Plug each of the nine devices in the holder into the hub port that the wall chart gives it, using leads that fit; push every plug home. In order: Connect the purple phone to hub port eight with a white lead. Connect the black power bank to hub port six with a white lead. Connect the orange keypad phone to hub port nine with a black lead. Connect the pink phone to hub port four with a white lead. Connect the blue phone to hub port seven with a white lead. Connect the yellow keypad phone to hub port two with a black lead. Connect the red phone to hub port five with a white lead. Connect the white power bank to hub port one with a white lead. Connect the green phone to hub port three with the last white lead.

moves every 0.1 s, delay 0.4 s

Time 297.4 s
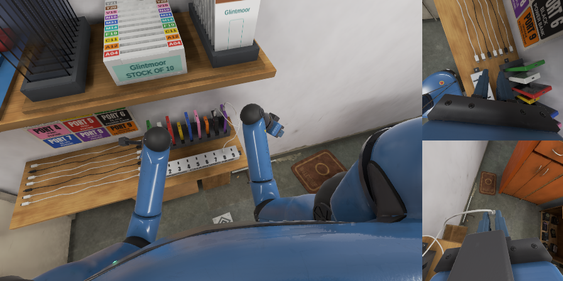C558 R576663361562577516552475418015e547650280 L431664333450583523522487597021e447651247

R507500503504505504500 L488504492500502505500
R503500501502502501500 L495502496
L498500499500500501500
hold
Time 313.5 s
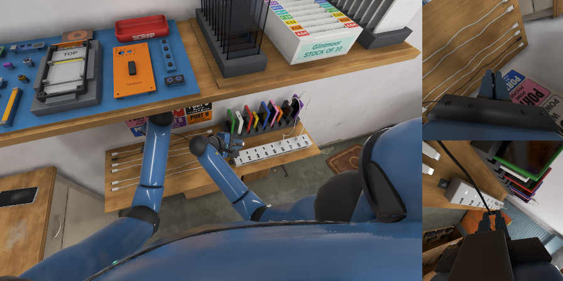C558 R536672352571559539515434574015e543652268 L442667355464592516415461536009e451642272

R538492503514507506500 L556492527511485490500
R538493503514506506500 L556493528515486490500
R536493503514506506500 L554493527516487490500
R534494503513506505500 L551492526516488491500
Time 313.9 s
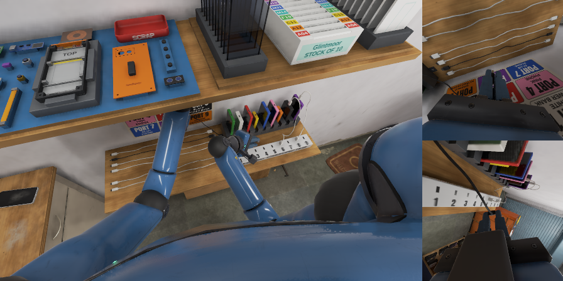C558 R552667353569556545530421553015e549652259 L467661366477595521403475506009e459635282

R529495503510505504500 L543494522514490493500
R523496503508504503500 L534496518511492494500
R515497502506503502500 L523497513508495495500
R508498501504501501500 L513498507504497497500
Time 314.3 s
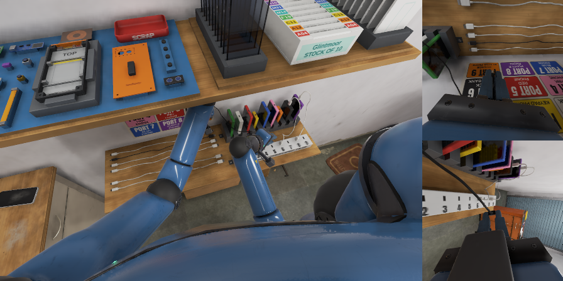C558 R568664354569553549542415533015e551651251 L491658378484591538402491483009e469630286

R503499500 L505499503502498499500
L501499501
hold
hold
